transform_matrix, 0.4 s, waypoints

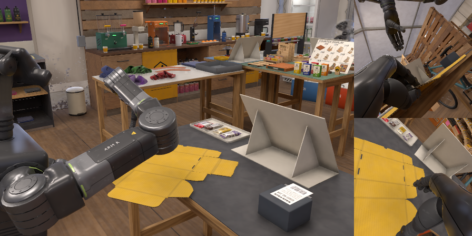R 523 72 224, 0 0 -100, 100 0 0, 96, tips 15 -12 123, 21 106 124, 4 106 125, -13 107 122, -28 104 102. L 422 187 23, 61 -65 -46, -25 39 -89, 0, tips 16 -36 123, 21 -48 125, 2 -48 123, -13 -47 121, -28 -49 109. Base. Camera -69 -869 643, 58 74 -32, 78 -62 -2
right matrix: 0.001 1.000 -0.003 0.523 1.000 -0.001 -0.002 0.072 -0.002 -0.003 -1.000 0.224; gripper: 0.096; thumb: 0.015 -0.012 0.123; index: 0.021 0.106 0.124; middle: 0.004 0.106 0.125; ring: -0.013 0.107 0.122; little: -0.028 0.104 0.102
left matrix: -0.753 -0.251 0.608 0.422 -0.654 0.390 -0.649 0.187 -0.074 -0.886 -0.458 0.023; gripper: 0.000; thumb: 0.016 -0.036 0.123; index: 0.021 -0.048 0.125; middle: 0.002 -0.048 0.123; ring: -0.013 -0.047 0.121; little: -0.028 -0.049 0.109
base: 0.000 0.000 0.000

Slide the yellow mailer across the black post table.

right matrix: 0.001 1.000 -0.003 0.523 1.000 -0.001 -0.001 0.072 -0.001 -0.003 -1.000 0.224
left matrix: -0.625 -0.322 0.711 0.403 -0.777 0.340 -0.530 0.159 -0.071 -0.884 -0.463 0.022; thumb: 0.019 -0.069 0.107; index: 0.018 -0.026 0.112; middle: 0.005 -0.039 0.118; ring: -0.012 -0.044 0.120
